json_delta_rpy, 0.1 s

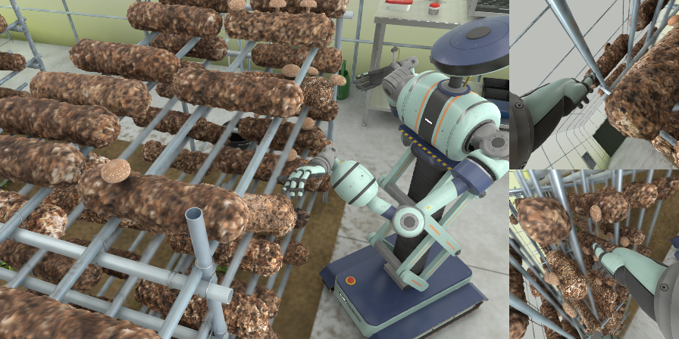R 32 -455 1096, 90 20 38, 43 -39 -82, 0, tips 56 103 75, 24 97 127, 4 100 125, -12 94 122. L 673 85 1143, 60 68 -42, -52 -6 -85, 0, tips 56 -104 74, 27 -117 119, 4 -100 125, -15 -94 123. Camera 1103 816 2036, -28 -69 -67, -90 43 -6

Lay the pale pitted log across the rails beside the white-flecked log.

{"left": {"position": {"x": 5.5, "y": 0.1, "z": -5.6}}}
